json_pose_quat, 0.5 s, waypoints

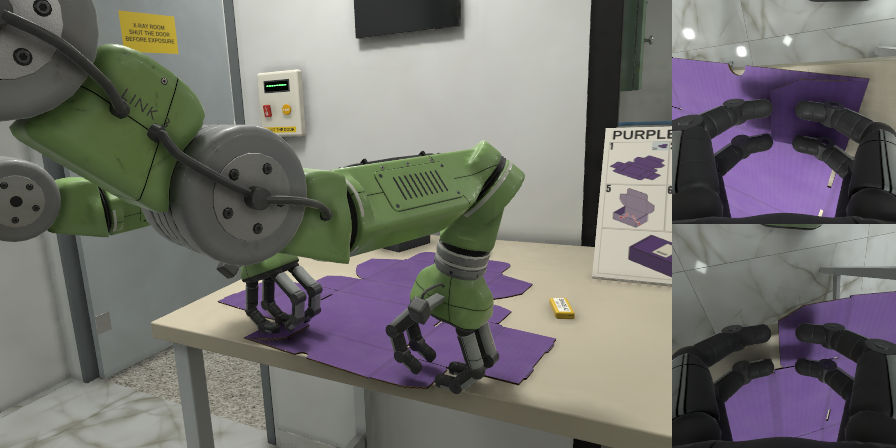R 477 -212 9, -1 24 -97, -4 97 24, 20, tips 18 -18 130, 18 18 130, -18 18 130, -18 -18 130. L 473 34 12, 2 -37 -93, -4 93 -37, 19, tips 18 17 130, 18 -18 131, -18 -18 131, -18 16 130. Base. Camera -61 -537 352, 73 64 -22, 65 -76 -6
{"right": {"position": [0.477, -0.212, 0.009], "rotation": [0.001, 0.018, -0.992, -0.122], "gripper": 0.020, "thumb": [0.018, -0.018, 0.130], "index": [0.018, 0.018, 0.130], "middle": [-0.018, 0.018, 0.130], "ring": [-0.018, -0.018, 0.130]}, "left": {"position": [0.473, 0.034, 0.012], "rotation": [0.005, -0.021, 0.982, -0.189], "gripper": 0.019, "thumb": [0.018, 0.017, 0.130], "index": [0.018, -0.018, 0.131], "middle": [-0.018, -0.018, 0.131], "ring": [-0.018, 0.016, 0.130]}, "base": [0.000, 0.000, 0.000]}

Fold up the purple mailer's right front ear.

{"right": {"position": [0.478, -0.194, 0.000]}, "left": {"position": [0.471, 0.032, -0.002], "rotation": [0.001, -0.017, 0.979, -0.205], "gripper": 0.027, "thumb": [0.018, 0.025, 0.136], "ring": [-0.018, 0.026, 0.135]}}
